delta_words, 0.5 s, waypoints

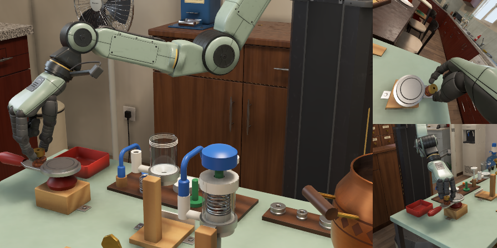R -326 445 1124, 0 100 0, -80 0 -60, 6, tips 4 40 149, 35 77 150, 8 53 84, -14 50 75. Camera 563, 0 33 95, 100 0 0

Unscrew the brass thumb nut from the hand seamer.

R right 0 close 6t517511496i488487496m500500500r500500500
